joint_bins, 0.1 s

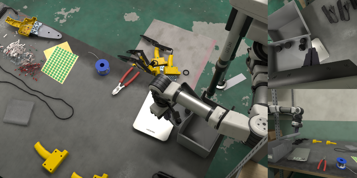R joints -19 110 87 117 73 96 -170, 575 -238 196, 6 20 -98, 96 -29 0, 2. Torso joints 589. Camera 1062 -54 1561, -35 -24 -91, -49 87 -4

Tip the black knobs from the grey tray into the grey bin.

111 132 124 137 122 115 126 0 129
